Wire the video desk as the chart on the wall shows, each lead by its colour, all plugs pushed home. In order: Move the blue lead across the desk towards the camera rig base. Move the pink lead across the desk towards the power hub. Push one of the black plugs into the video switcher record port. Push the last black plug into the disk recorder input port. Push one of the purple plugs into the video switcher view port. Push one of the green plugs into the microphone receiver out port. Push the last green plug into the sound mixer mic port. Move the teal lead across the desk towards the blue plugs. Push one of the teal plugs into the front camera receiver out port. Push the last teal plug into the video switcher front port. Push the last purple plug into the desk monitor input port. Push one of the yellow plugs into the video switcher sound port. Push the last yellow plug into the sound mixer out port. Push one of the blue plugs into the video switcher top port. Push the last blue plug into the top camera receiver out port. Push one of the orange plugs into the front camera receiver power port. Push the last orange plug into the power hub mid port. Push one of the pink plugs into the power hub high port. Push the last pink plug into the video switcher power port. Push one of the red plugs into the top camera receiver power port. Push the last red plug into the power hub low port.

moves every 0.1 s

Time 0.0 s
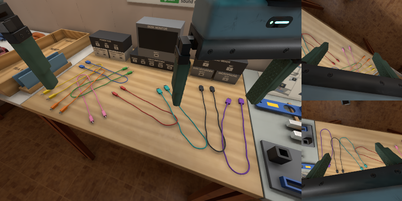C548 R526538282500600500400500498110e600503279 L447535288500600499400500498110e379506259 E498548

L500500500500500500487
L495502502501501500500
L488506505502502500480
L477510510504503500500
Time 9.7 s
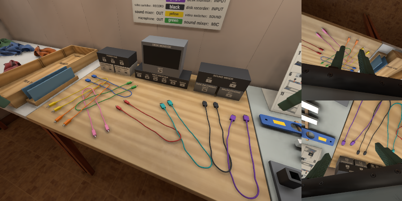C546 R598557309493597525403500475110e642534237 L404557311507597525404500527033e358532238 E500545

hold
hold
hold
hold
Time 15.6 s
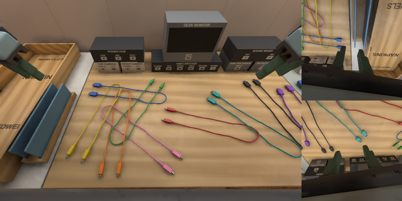C553 R580561316496597524402501481054e636530253 L424564318506597523403500524030e364528254 E500553

R444521514499505500500e472494542 L556528515499498500500e529495544
R445521514500505500477e468497542 L556528516499498500497e533498544
R445521514499505500500e464501541 L556530516499498500497e538500544
R446521514499506501500e461502539 L554529516499498500500
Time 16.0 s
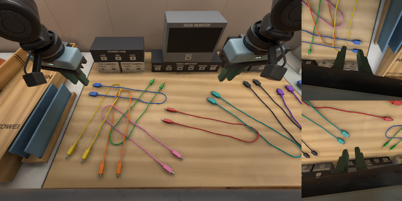C553 R555570322498597523401501489017e622528272 L449577324504598521402500521027e379527274 E500553

R445521514499506501500e457503537 L546528513499498500500
R445521515500505500500e455504534 L534528510
R446522514500505500500e452507530 L518526506e511509510
R448521513500505500500e453507525 L506521502e503510504
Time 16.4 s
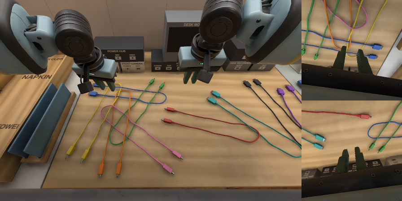C553 R531580329500598521400500497017e602530287 L464589328504598520402500519027e391530284 E500553

R459521510500503500500 L500511501
R471522508500502500500
R485521505500501501500
R496519501
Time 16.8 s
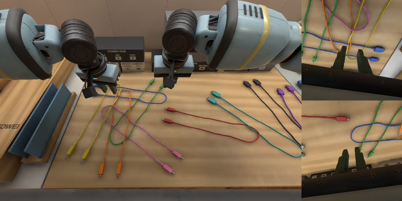C553 R518588332501598521400501501017e589535293 L464592328504598520402500519027e392532285 E500553

R501511500
L500500500500499500500
hold
hold
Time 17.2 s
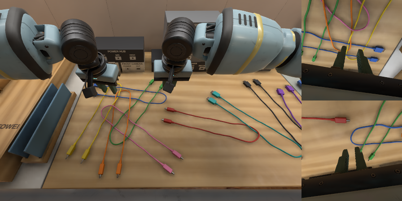C553 R518592332500598521400500501017e589536293 L464592328504598520402500518027e392532285 E500553

R500501499500505500500 L500509500
R499504498500510500500 L500518500
R499507498500515500500 L500525500
R499509498500518500500 L500528500
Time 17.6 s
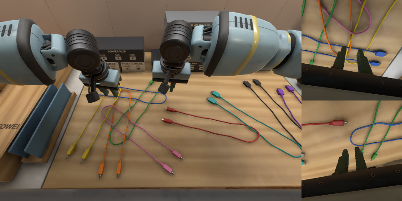C553 R518594332503598521401500515017e588537293 L464599328503598520402500518027e392535285 E500553

R499510497500520500500e490502503 L500525500
R498510496500521500500 L500519500
R499508496500521500500 L500510500
R499509496500519500500
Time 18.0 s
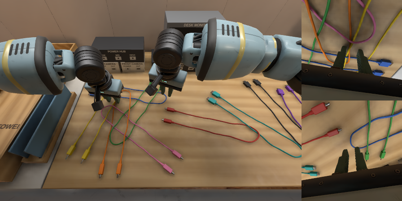C553 R517598330509598519410500545017e584539294 L464608328504598520402500518027e392540286 E500553

R499512498500515500500
R499516498500510500500
R500518499
R500517500500501500500
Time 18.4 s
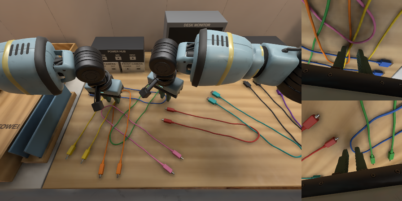C553 R517605330512598517419500558017e582543295 L464608328504598520402500518027e392540286 E500553

R500511500
R500503500500500500483 L500500500500500500473
R500501500
L500500500
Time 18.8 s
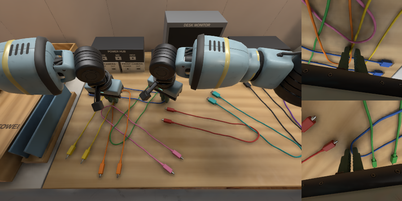C553 R517607330512598517419500559003e582544295 L464607328504598520402500518007e392540286 E500553

hold
hold
hold
R501499500
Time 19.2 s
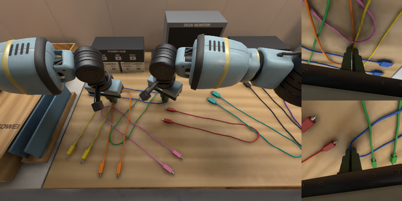C553 R517607330512598517419500559003e582544295 L464607328504598520402500518005e392540286 E500553

R504492500e502492500 L500499500
R508483500 L500498500
R520483499 L500497500
R533488498 L500496500
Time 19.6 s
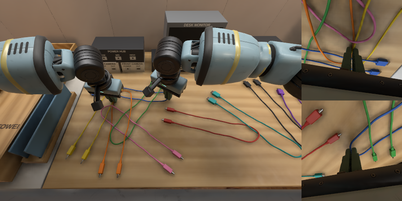C553 R521602329512598517419500559002e586541294 L464607328504598520402500518005e392539286 E500553

R540491499 L500496500
R541491499e535492486 L500496500
R539489498 L500496500
R539486497 L500495500
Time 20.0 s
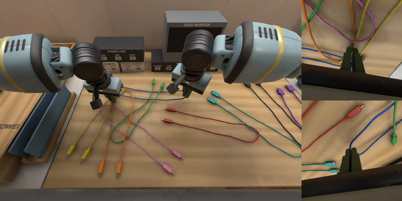C553 R538597328512598517419500559002e602538288 L464605328504598520402500518005e392538285 E500553

R538483497 L500496500
R538481497 L498497500
R535478497 L498497500
R533476497e523486481 L498498500
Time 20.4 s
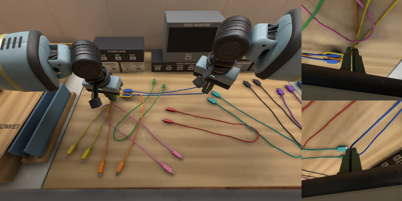C553 R554589327511598517419499558003e614535279 L464603328504598520402500519005e392538285 E500553

R534474496 L497499500
R535474496
R536473497 L493503500
R535472498 L491504500
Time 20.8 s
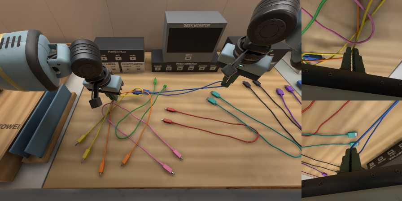C553 R567579325510598517419498558003e623531271 L466603328506598521402502520005e391538285 E500553

R530474498 L490505500
R519481498
R510490499
R503497500
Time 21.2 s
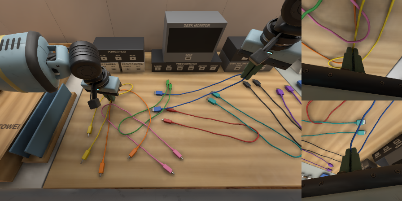C553 R576570324512598517419500559002e627529266 L463604328504598520402500518003e391538285 E500553

hold
hold
L500500500
R499499500
R494493501
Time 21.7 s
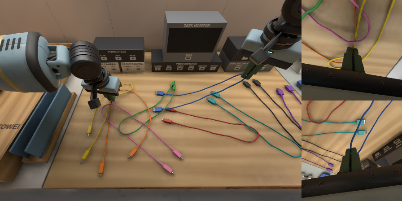C553 R576570324512598517419500559002e627529266 L463604328504598520402500518003e391538285 E500553

R488484501
R481474501e486483511
R476468502
R473465502
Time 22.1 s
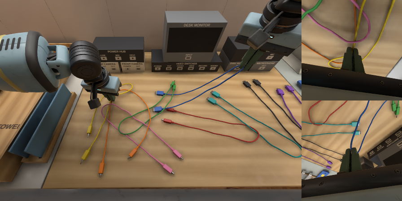C553 R569559325512598517419500559002e622522270 L463604328503598520402500518003e391538285 E500553

R472465502
R471466502e475470510
R469467501e474469508
R467468500e471475510
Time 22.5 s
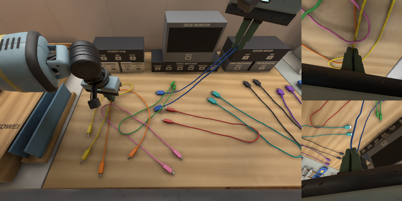C553 R556544326512598517419500559002e611511276 L463604328504598520402500518003e391538285 E500553

R466471500
R468470500
R470467499
R473465498
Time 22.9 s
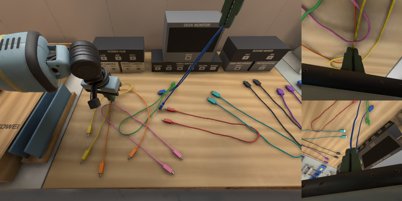C553 R542531326512598516419500559002e597503280 L463604328504598520402500518003e391538285 E500553

R478465497
R484471498
R489480499e485486497
R495490499
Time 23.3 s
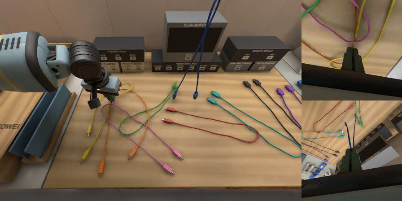C553 R534518325512598516419500559002e588496280 L463604328504598520402500518003e391538285 E500553

hold
hold
hold
hold
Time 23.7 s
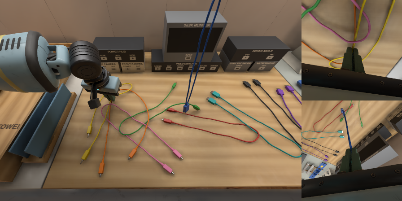C553 R534517325512598517419500559002e587495280 L463604328504598520402500518003e391538285 E500553

hold
hold
hold
hold
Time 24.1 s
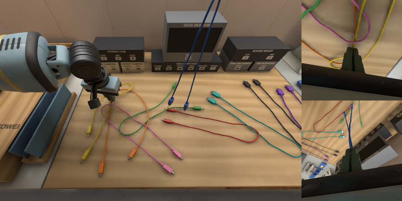C553 R534518325512598517419500559002e587495280 L463604328504598520402500518003e391538285 E500553

hold
hold
hold
hold
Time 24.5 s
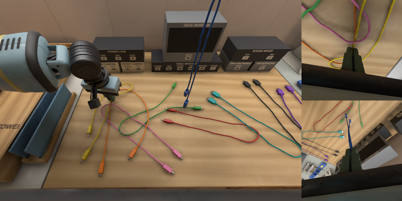C553 R534518325512598517419500559002e587495280 L463604328504598520402500518003e391538285 E500553

hold
hold
hold
hold
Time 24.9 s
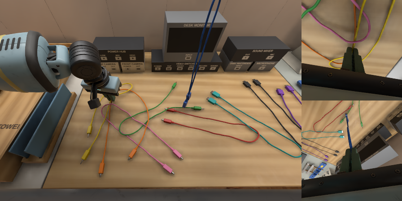C553 R534518325512598517419500559002e587495280 L463604328504598520402500518003e391538285 E500553

hold
hold
hold
hold
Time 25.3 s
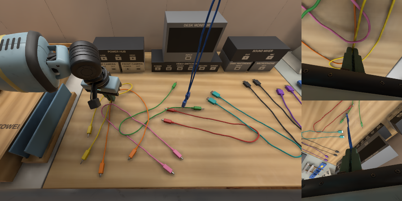C553 R534518325512598517419500559002e587495280 L463604328504598520402500518003e391538285 E500553

hold
hold
hold
hold
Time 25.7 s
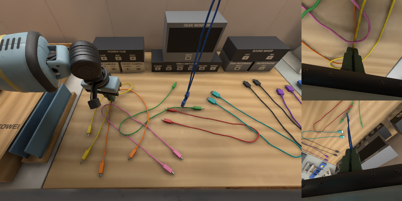C553 R534518325512598517419500559002e587495280 L463604328504598520402500518003e391538285 E500553

hold
hold
hold
hold
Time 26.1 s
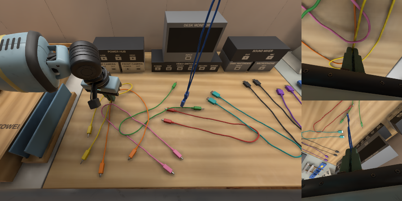C553 R534518325512598517419500559002e587495280 L463604328504598520402500518003e391538285 E500553

hold
hold
hold
L501505500
L502509500500500500527
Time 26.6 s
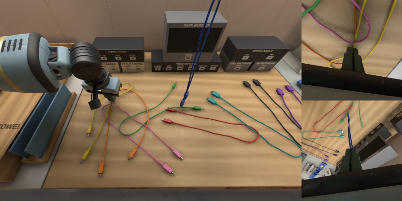C553 R534518325512598517419500559002e587495280 L463605328504598520402500518003e391538285 E500553

L501507500
hold
L500500500
L500499500
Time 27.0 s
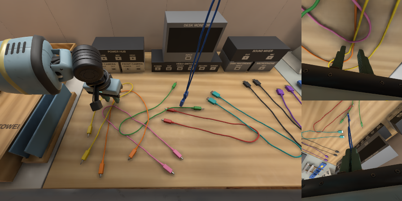C553 R534518325512598517419500559002e587495280 L463606328504598520402500518030e391539285 E500553

L500491500e498493499
L499481500e497489498
L497471501e497485497
L494464504500498500500e496483496
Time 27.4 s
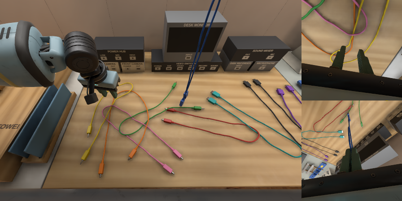C553 R534517325512598517419500559002e587495280 L463596328504598521402500518030e391535284 E500553

L488463510500495500500e495481495
L482464516500493500500
L480464520500492500500
L480470519500492500500
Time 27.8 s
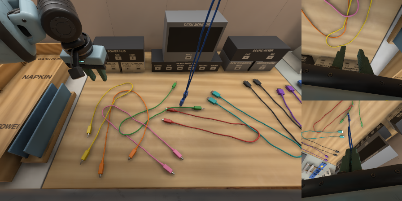C553 R534517324512598517419500559002e587495280 L456582334502598521400500509030e389528282 E500553

L484476515500493500500
L489484510500495500500
L495492506
hold
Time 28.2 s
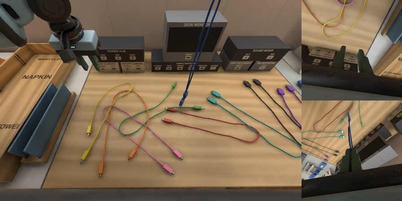C553 R534517324512598517419500559002e587495280 L451574339501598521400500502030e388525281 E500553

hold
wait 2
L500500500 B499500500
B491500500
B476500500
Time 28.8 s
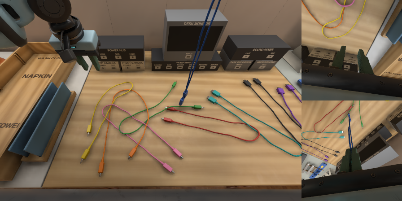C554 R534517324512598516419500559002e587495279 L451575339500598521400500502030e388525281 E500553

B461500500
B451500499
B450501499
B459501500
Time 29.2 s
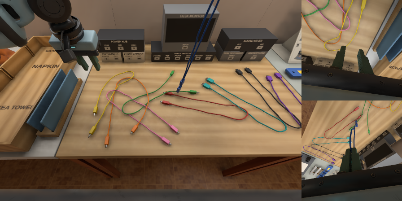C553 R534517325512598517419499559002e587495283 L451574340500598521400500502030e388525285 E500553

B473500500
hold
hold
hold
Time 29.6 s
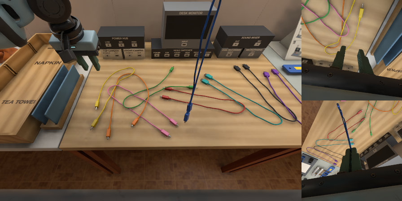C553 R534517324512598517419500559002e587495279 L451575339500598521400500502030e388525281 E500553

hold
hold
hold
hold
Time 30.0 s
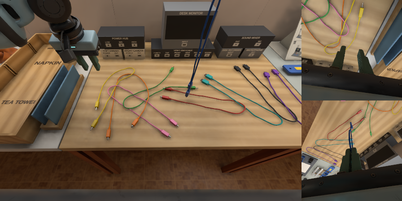C553 R534517324512598517419500559002e587495280 L451574339500598521400500502030e388525281 E500553

hold
hold
R502500489
R504502477
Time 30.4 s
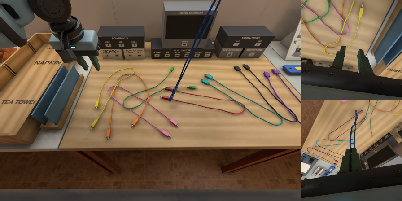C553 R534517321512598517419500559002e588495279 L451575339501598521400500502030e388525281 E500553

R508505466
R511510460
R517522464
R523533473e535515489
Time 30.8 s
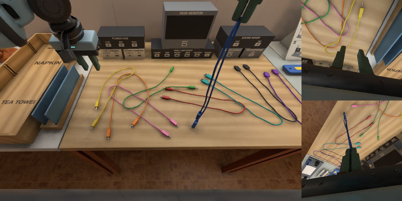C553 R540524306512598518419499558002e600497275 L451574339501598521400500502030e388525281 E500553

R530539482499500500500e538520488
R534540487e539524486
R538540490
R541539492
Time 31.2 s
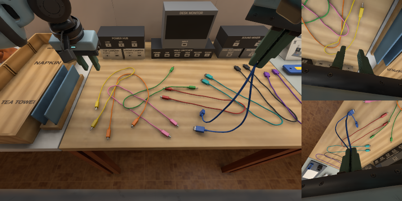C553 R555542300512598517419500558002e617507269 L451575339501598521400500502030e388525281 E500553

R543537493
R543537494
R542537494
R541537494
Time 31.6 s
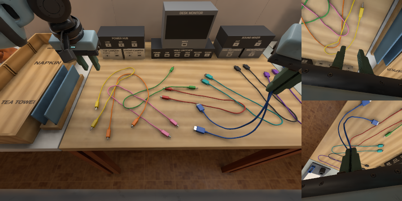C553 R574559297512598517419500558002e632521256 L451574339501598521400500502030e388525281 E500553

R540537495
R539537496
R538538497
R537539497
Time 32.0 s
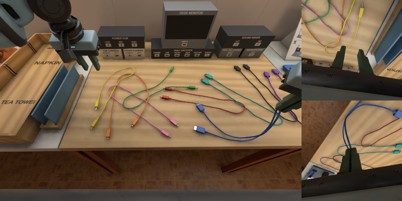C553 R591575295512598517419500558002e642533240 L451574339501598521400500502030e388525281 E500553

R537539497
R536538497
R535537497
R533536497
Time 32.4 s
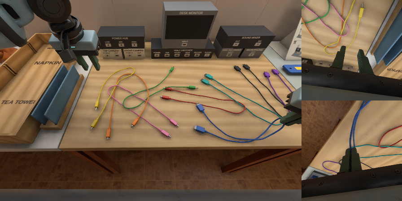C553 R607592294512598517419500558002e646539225 L451574339501598521400500502030e388525281 E500553

R529533498
R524529499
R518524500
R513519500500500500540
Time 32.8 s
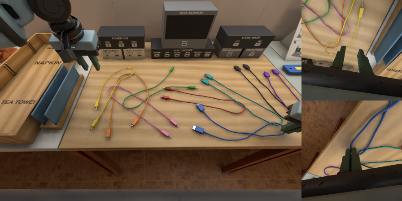C553 R616604293512598517419500558002e646541218 L451574339500598521400500502030e388525281 E500553

R507510500500500500540
R502503500500500500536
hold
hold
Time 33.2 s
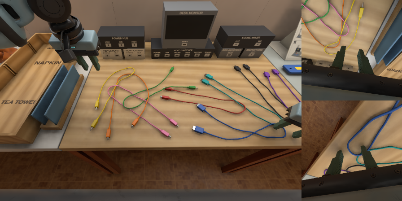C553 R618606293512598517419500558045e646541217 L451574339500598521400500502030e388525281 E500553

hold
R499498500
R498490501
R496480503
R490468506
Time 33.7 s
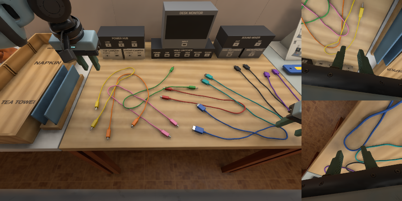C553 R617601294512598517419500558045e646541218 L451574339500598521400500502030e388525281 E500553

R484460510
R474461517500502500500
R464467524500503500500e492487546 Le500500499
R456476528500504500500e486482555 Le501500500
